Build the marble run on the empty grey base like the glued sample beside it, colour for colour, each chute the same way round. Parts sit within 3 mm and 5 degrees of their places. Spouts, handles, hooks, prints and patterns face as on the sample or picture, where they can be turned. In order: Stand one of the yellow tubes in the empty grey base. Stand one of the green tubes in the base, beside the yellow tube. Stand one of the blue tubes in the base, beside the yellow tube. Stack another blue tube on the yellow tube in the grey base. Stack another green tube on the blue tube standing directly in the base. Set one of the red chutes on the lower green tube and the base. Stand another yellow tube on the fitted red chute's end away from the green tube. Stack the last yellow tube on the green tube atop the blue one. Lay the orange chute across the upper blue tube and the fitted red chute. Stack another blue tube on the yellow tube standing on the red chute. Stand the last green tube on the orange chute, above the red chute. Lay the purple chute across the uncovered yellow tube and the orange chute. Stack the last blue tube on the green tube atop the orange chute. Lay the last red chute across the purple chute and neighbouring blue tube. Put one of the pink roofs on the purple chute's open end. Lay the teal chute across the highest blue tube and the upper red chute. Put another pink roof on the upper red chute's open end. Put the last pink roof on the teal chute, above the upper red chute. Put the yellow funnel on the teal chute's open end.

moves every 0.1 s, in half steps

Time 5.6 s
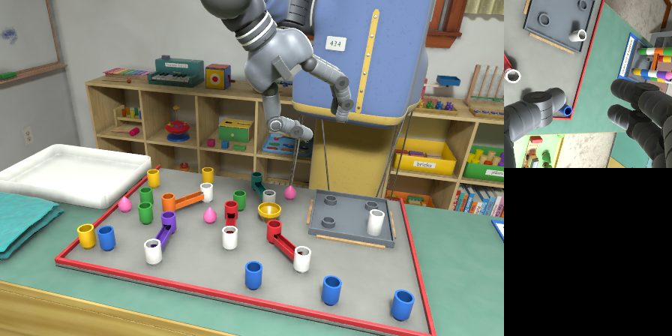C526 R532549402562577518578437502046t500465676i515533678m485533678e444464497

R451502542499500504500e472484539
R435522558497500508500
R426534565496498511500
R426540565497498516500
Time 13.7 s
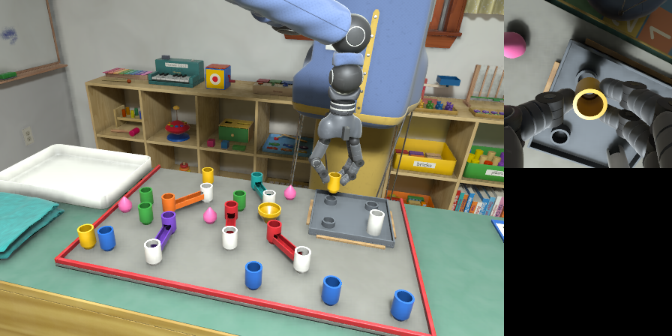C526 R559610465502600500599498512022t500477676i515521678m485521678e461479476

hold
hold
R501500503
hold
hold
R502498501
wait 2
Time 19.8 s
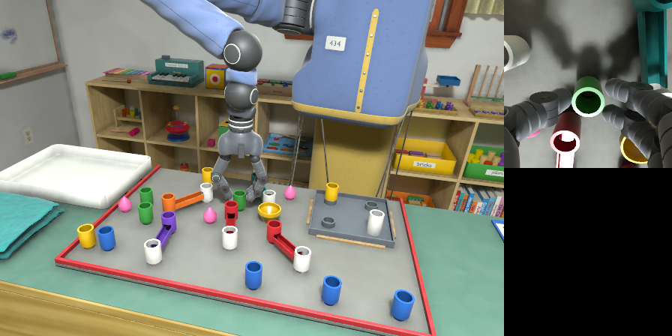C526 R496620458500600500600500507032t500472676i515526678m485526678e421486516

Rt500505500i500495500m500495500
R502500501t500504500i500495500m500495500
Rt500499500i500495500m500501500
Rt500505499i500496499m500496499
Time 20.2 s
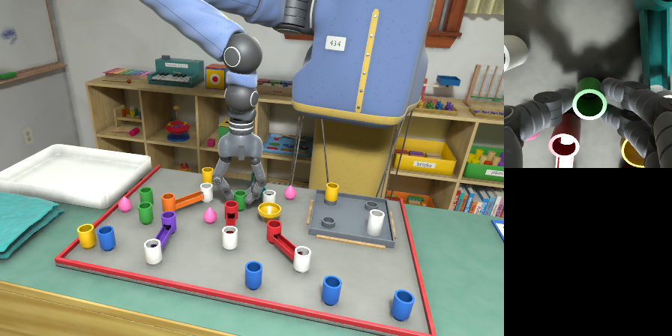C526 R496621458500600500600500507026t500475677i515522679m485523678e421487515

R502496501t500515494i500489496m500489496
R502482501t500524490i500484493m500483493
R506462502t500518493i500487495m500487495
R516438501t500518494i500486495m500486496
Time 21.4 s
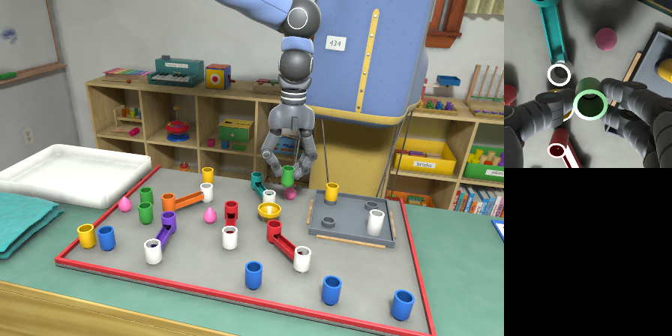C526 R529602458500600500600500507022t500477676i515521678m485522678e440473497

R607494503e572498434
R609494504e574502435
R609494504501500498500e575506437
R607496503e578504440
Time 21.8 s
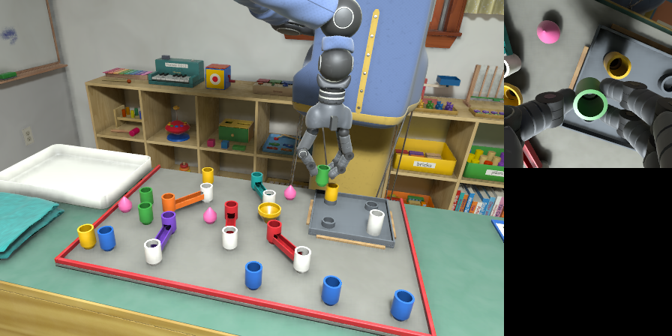C526 R552602458500600500600500507022t500477676i515521678m485522678e457472482

R607496503501500498500e579506443
R609498504e580508445
R606504505501500498500e584514449
R596518504e576524452
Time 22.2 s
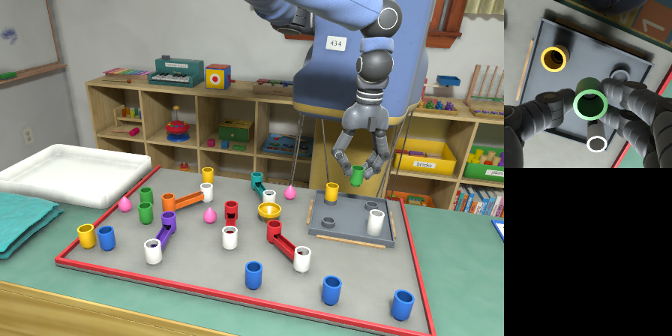C526 R574602459501600501600499507022t500477676i515521678m485522678e476473469

R580532502e566534457
R548540502e542538470
R520538503e514534484
R504522501e498522495
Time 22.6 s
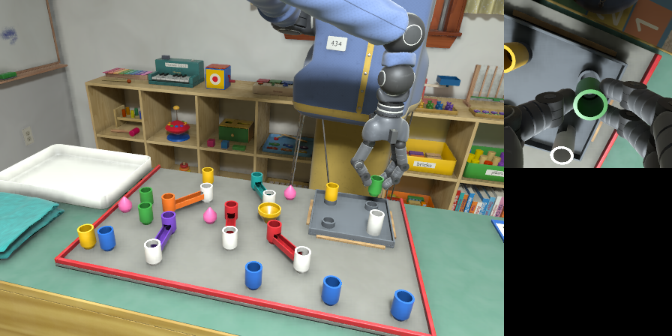C526 R585610459501600501600499507022t500477676i515521678m485522678e487480462

Re494510500
R502498501
hold
R504500501
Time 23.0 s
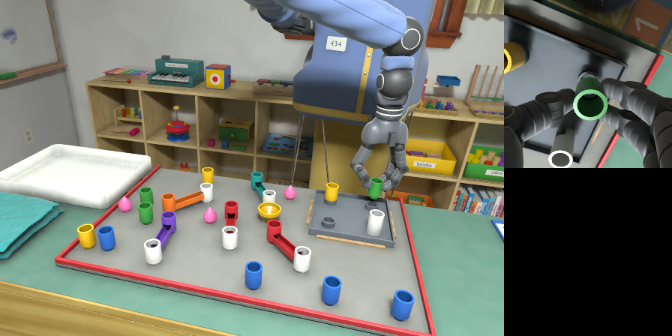C526 R585611459501600501600499507022t500477676i515521678m485522678e487480462

R502506501
R502512501498500499500
R502516501
R502518501
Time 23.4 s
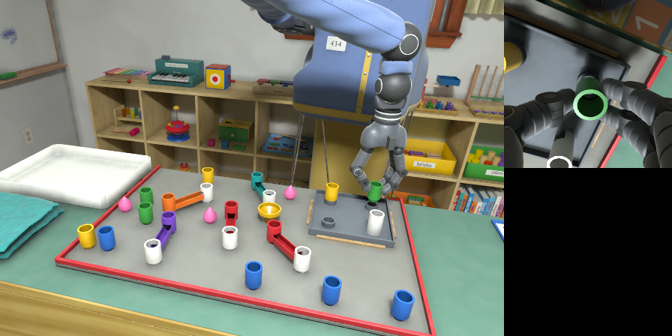C526 R585613459502600500600498507022t500477676i515521678m485522678e487483462

R502516501
R502514501
R502516501
R502518501
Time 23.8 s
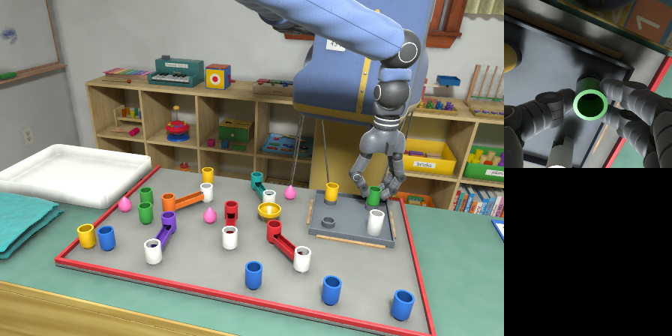C526 R585617459502600500600498507022t500477676i515521678m485522678e487486461

R502518501
R504520501
R504516501
hold
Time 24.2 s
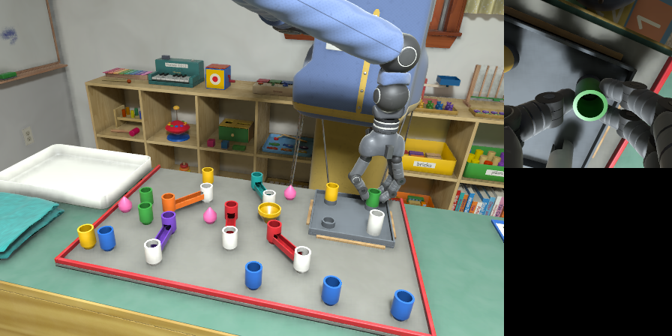C526 R585619459502600500600498507022t500477676i515521677m485521677e487487460

hold
R502504501t500513496i500490497m500490497
R502496501t500500501i500499500m500499500e499496502
Rt500498500i500501500m500501500e499494502
Rt500497500i500502500m500502500
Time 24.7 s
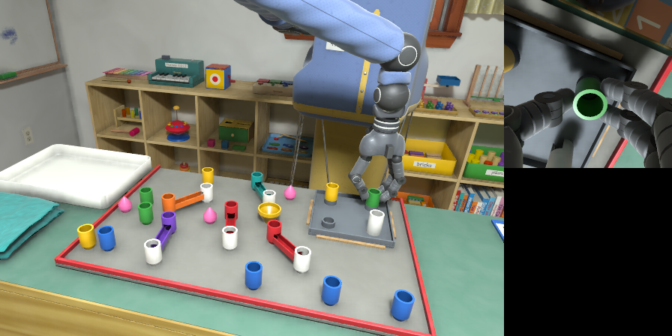C526 R585619459502600500600498507025t500475677i515522678m485523678e488486460

Rt500497499i500503499m500503499
Rt500492500i500510500m500508500
Rt500491500i500512500m500510500
Rt500494501i500508501m500508501
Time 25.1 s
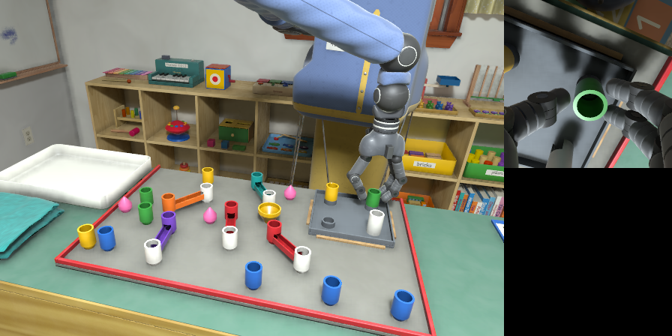C526 R585619459502600500600498507039t500468676i515530678m485529677e487486460

R504494501
R504478501t500499500
R501462496
R498442482
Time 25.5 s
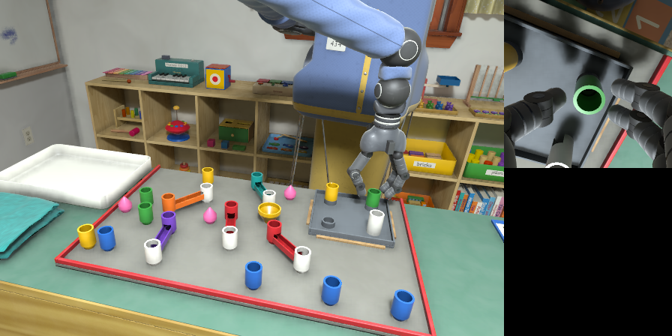C526 R585615458502600500600498507046t500465676i515534678m485533678e487483461

R496438463500498500500
R494454432500496500500e494468513
R490480408499496502500e501484504
R487492396499494502500e504496499
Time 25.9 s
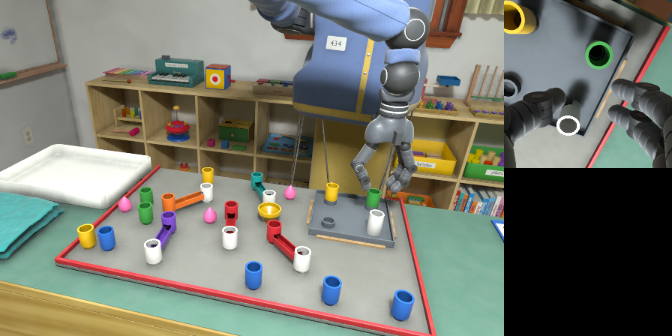C526 R583606445502600500600498509046t500465676i515534678m485533678e485477464

R487494396499494502500e508500496
R489494397499494502500e513500494
R489494397497494501500e520500492
R489494399497494501500e522502491
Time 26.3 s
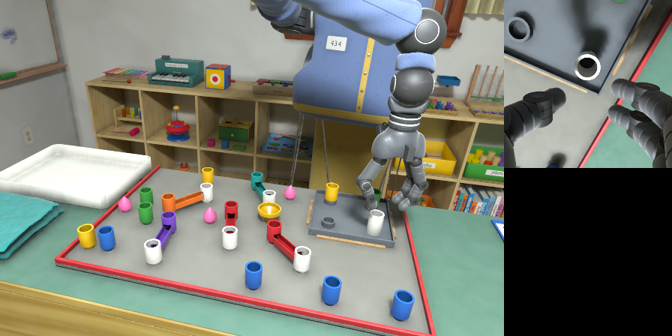C526 R580605423501600501599499514046t500465676i515534678m485533678e489476463

R487494398497494501500e527502490
R487496396497494501500e532506488
R489494397497494501500e539504486
R489494397497494501500
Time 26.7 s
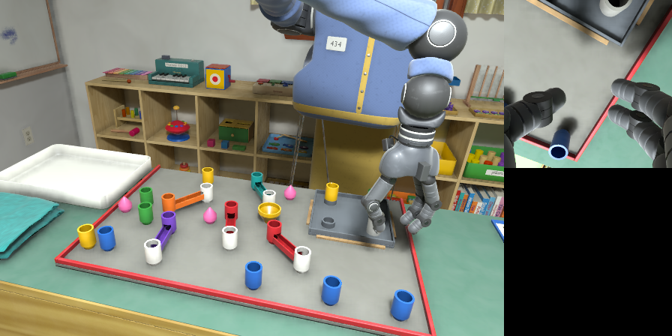C526 R577604401501600501598499518046t500465676i515534678m485533678e495476460

R487494398497494501500
R487496398497494501500
R488498401497494501500
R490518414497494501500e560526479
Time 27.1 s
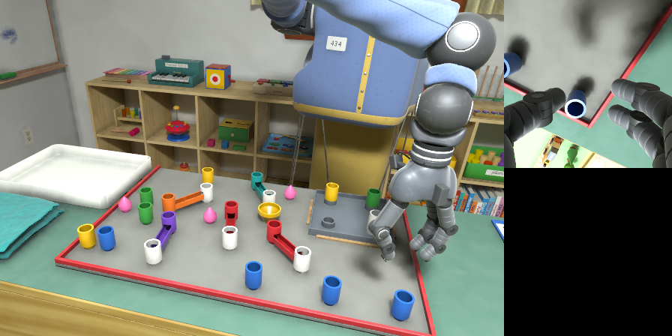C526 R574603382501600501598499522046t500465676i515534678m485533678e506479456

R494534432
R498542463
R500536489497500501500
R501520503
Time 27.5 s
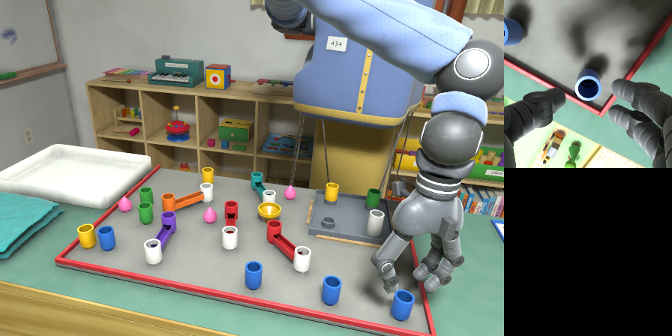C526 R572610369500600501597499524046t500465676i515534678m485533678e513485453

R501504503
hold
hold
hold
hold
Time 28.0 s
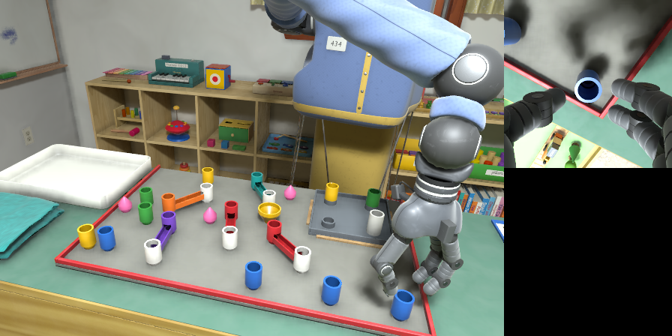C526 R573612369500600500597500524046t500465676i515534678m485533678e513486453

R499500504
hold
hold
hold
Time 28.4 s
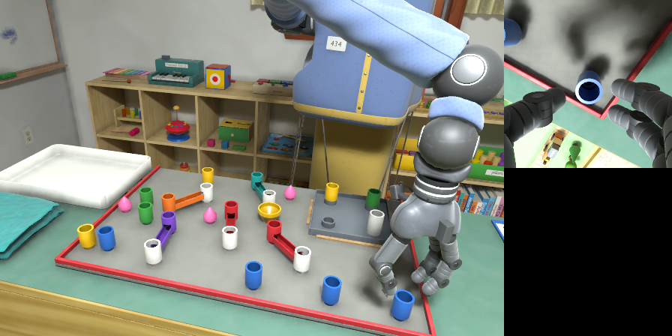C526 R572612370500600500597500524046t500465676i515534678m485533678e512486453

R501512503t500504500i500494500m500495500
R501526503
R501534503t500504500i500494500m500495500
R502534501t500504500i500494500m500495500
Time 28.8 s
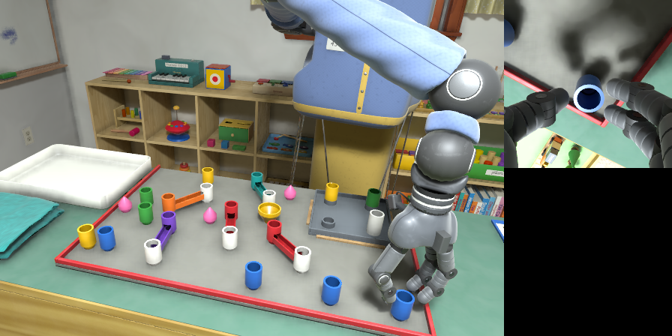C526 R572618370500600500597500524037t500469676i515528678m485529678e513489452

R502526501t500504500i500494500m500495500
R501514503t500504500i500494500m500495500
R501504503t500504500i500494499m500495500
Rt500504500i500494499m500495500
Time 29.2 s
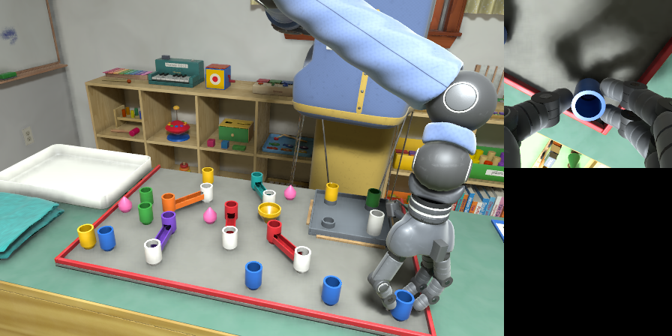C526 R572621370500600500597500524027t500473676i515521678m485523678e513492452

Rt500499500i500498500m500495500
Rt500504499i500497499m500497499
R502496501t500514495i500490496m500490496
R499482502t500524491i500483494m500485494
R499466508t500518493i500487495m500488495
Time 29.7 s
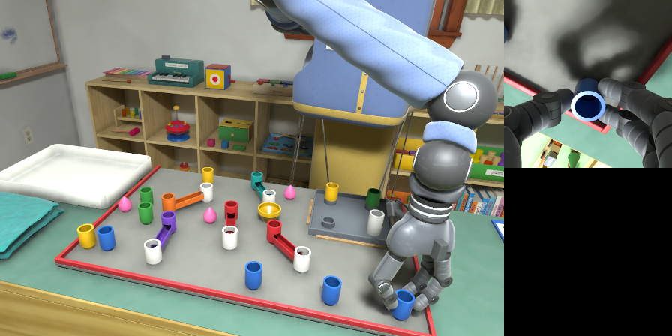C526 R572620370500600500597500524023t500475676i515519678m485521678e513492452

R491456533i500487495m500487495
R483458562t500517494m500486495e449462518
R475464583t500519493i500485495m500485495e432460525
R472474594t500521492i500483494m500483494e424468529
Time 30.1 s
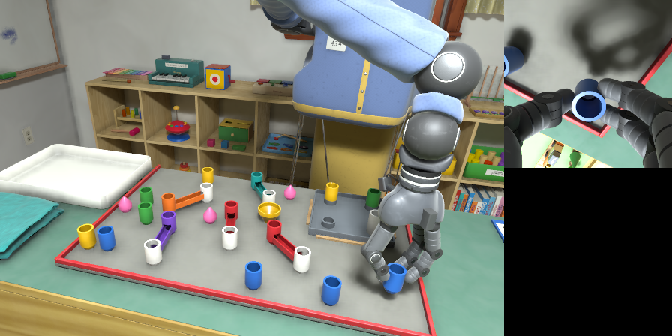C526 R569612380500600499597500524022t500476676i515519678m485521678e502483456

R470480598503500499500t500523490i500481493m500481493e422478530
R472484598t500524490e424482531
R472486598e427484532
R473486601503500499500e431484533
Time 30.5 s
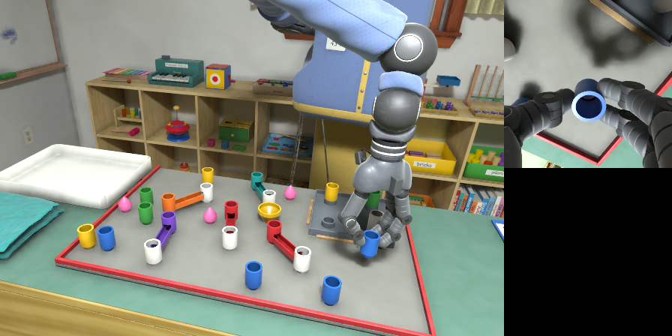C526 R563609401500600499597500524022t500476676i515519678m485521678e485477463

R473484601
R473484601504500499500
R472488598
R472490598e443490535
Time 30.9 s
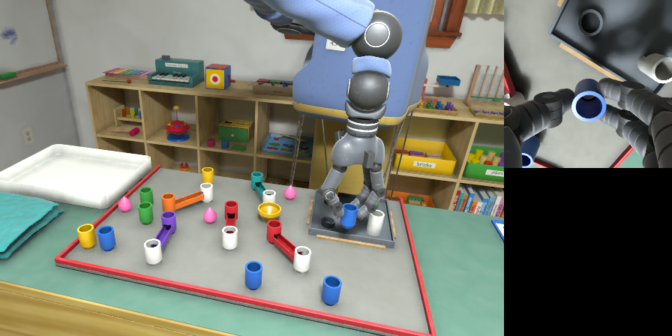C526 R557606422501600500597499524022t500476676i515519678m485521678e472474471

R474498593503500499500e448492535
R479508584
R488522553
R496528524
